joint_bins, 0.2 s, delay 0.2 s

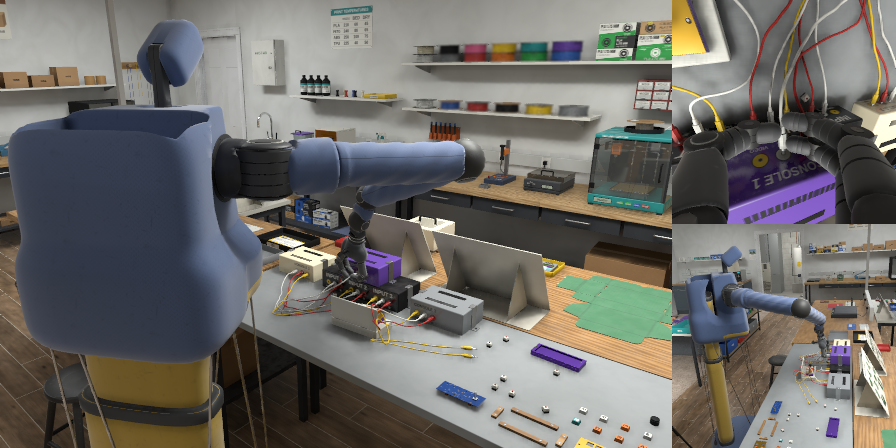R joints 88 57 -114 110 -46 -16 83, 741 -317 108, 29 18 -94, 54 78 32, 2, tips 0 -15 158, 15 6 160, -15 13 160. Torso joints 907. Base. Camera -1071 -642 890, 93 19 -30, 20 -98 -1

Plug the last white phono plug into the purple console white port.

128 128 128 126 128 129 127 0 128 130 126 128 127 128 128 127 127 128 128 128 128
